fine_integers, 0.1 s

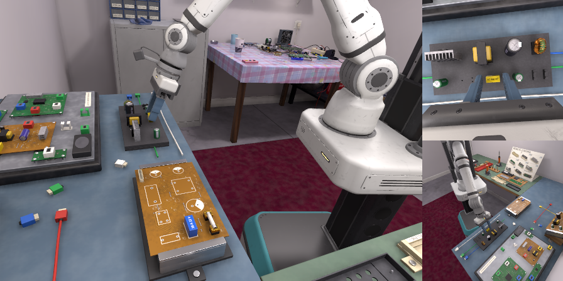R 654 -28 38, 36 10 -93, 27 -96 0, 38. Camera 566 654 358, -12 -85 -51, -99 8 9
65423,-2838,3764,-30049,-4150,-5768,3779

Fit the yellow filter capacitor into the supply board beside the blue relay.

65472,-2892,3442,-30046,-4153,-5793,0
